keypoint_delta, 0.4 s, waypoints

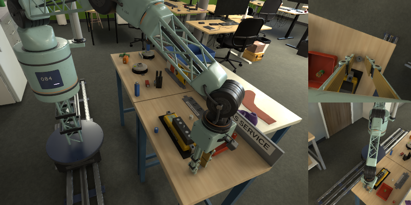R 214 620 384, -1 100 0, -84 0 -55, 44. Camera 646, 3 62 78, 100 -5 0

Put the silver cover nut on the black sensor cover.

R500500500481499488519499512
